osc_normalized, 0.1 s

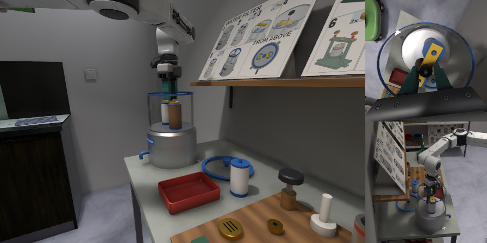R 864 4 264, 0 0 -100, 88 48 0, 37. Camera 522 -630 321, 52 83 -22, 84 -53 -3

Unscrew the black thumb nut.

[0.000, 0.000, 0.000, 0.001, 0.000, -0.312, 0.21]
